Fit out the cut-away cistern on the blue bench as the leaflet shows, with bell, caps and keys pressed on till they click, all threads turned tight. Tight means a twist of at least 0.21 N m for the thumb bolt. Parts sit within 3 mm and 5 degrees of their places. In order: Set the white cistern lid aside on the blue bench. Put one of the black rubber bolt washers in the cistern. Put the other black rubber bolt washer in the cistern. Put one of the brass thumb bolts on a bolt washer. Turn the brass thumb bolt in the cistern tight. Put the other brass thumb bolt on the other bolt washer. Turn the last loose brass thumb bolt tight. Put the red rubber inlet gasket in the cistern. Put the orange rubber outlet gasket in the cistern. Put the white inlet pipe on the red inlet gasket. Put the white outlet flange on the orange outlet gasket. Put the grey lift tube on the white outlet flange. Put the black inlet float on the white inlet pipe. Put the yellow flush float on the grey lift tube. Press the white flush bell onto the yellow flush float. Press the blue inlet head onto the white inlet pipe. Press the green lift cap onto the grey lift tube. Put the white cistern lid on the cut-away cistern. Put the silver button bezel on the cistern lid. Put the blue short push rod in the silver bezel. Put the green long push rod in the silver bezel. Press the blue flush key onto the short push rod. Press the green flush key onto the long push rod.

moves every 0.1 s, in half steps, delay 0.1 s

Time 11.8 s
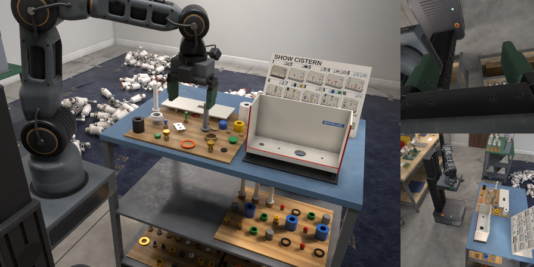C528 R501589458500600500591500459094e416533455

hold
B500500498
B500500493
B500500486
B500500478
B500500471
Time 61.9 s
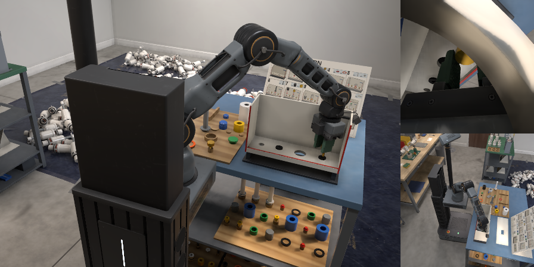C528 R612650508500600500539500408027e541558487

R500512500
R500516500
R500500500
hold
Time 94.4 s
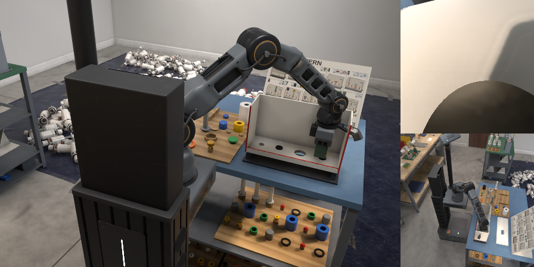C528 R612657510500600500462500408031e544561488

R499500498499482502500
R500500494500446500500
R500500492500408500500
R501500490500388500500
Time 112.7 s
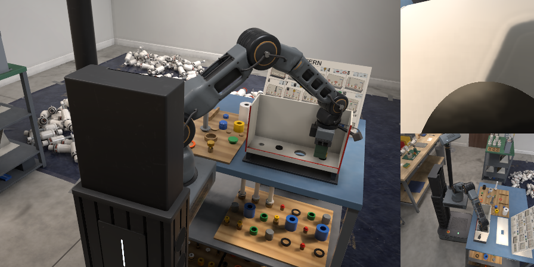C528 R611657510499600500464499407027e544561488

R494460500
R465442498
R433450495
R411458490
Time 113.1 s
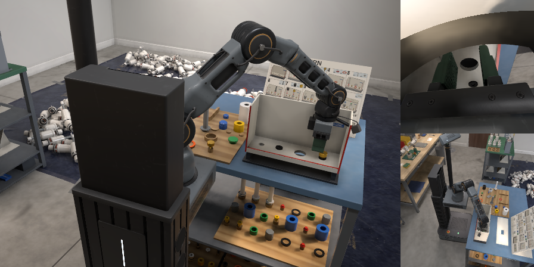C528 R607649510499600500464500407036e540556487

R401462490
R397466490
R396468492
R397468490
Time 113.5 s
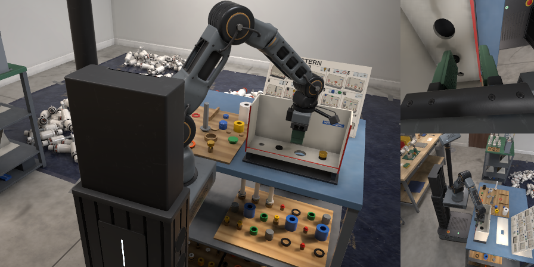C528 R586641508500600500464500407036e524544484

R397468490
R395466490
R395466490
R395466490
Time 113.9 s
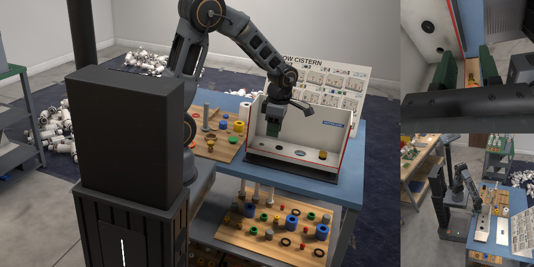C528 R565634506500600500464500407036e505535478

R395468494502500501500
R396470505
R397474518499498502508
R404480536499490502500
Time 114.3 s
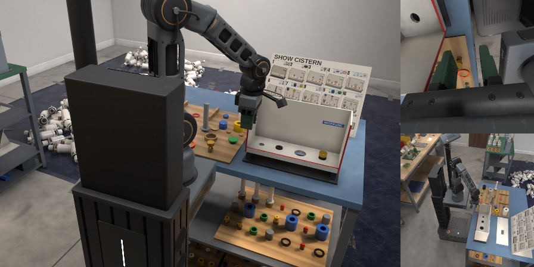C528 R543627506501600501464501407036e484533468

R411486555499484502500
R420494572499480502500
R430502582500480500500
R438522582502478501500
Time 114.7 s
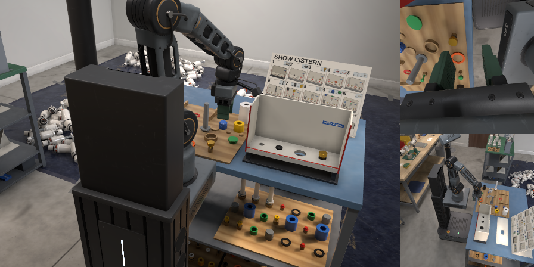C528 R525625518500600500474500403044e478534460

R446544576502480501500
R460572557499486502500
R475592536
R489602516
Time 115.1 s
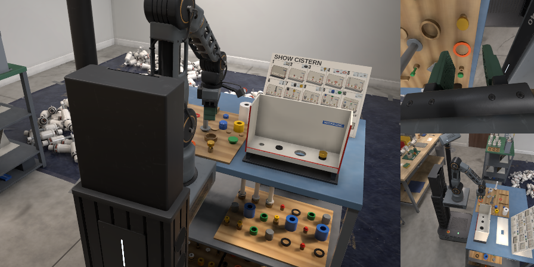C528 R515636531501600499485499401044e486533469

R496600505
R499582502
R500560500502500501500
R500532500
